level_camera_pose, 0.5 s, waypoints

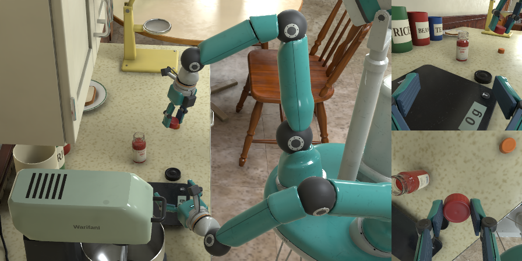R -19 1236 1584, -23 97 3, 76 16 63, 38. L -13 1276 1321, -52 3 85, 85 0 52, 96. Camera 1362, 3 63 78, 100 -4 0
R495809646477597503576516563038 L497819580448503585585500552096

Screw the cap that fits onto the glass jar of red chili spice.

R477806634465593509530503595028
